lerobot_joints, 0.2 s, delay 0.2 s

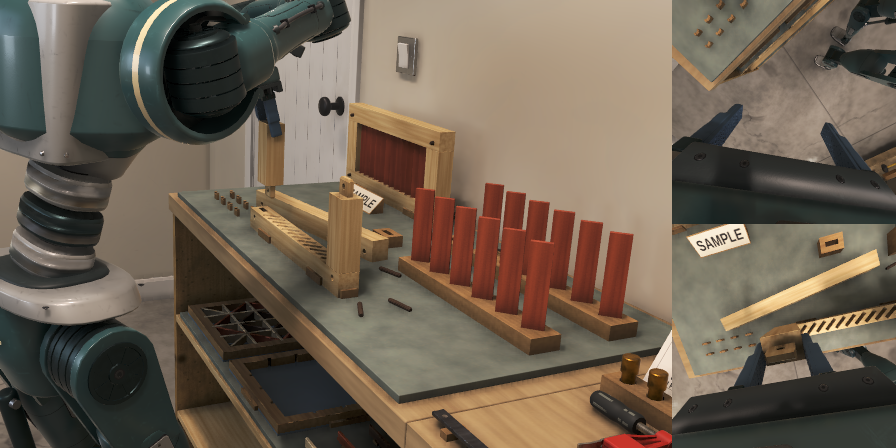R joints 105 -12 -102 64 -85 85 98, 493 115 217, 23 -10 -97, -39 -92 0, 47. L joints 126 84 -107 123 -76 104 -34, 330 363 272, 0 0 -100, -96 -27 0, 110. Torso joints 461. Base. Camera -611 -1037 484, 72 64 -27, 67 -74 4
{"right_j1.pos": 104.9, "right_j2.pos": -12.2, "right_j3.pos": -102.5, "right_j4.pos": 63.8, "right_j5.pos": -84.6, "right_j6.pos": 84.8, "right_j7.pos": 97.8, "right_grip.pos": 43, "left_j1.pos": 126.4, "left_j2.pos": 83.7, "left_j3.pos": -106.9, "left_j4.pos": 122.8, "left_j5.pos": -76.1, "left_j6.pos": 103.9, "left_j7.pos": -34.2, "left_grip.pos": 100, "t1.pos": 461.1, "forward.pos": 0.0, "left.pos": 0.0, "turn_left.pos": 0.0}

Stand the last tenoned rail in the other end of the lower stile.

{"right_j1.pos": 103.6, "right_j2.pos": -14.2, "right_j3.pos": -103.1, "right_j4.pos": 62.8, "right_j5.pos": -85.3, "right_j6.pos": 83.9, "right_j7.pos": 99.1, "right_grip.pos": 34, "left_j1.pos": 126.4, "left_j2.pos": 83.8, "left_j3.pos": -106.9, "left_j4.pos": 122.8, "left_j5.pos": -76.1, "left_j6.pos": 103.9, "left_j7.pos": -34.2, "left_grip.pos": 100, "t1.pos": 461.1, "forward.pos": 0.0, "left.pos": 0.0, "turn_left.pos": 0.0}
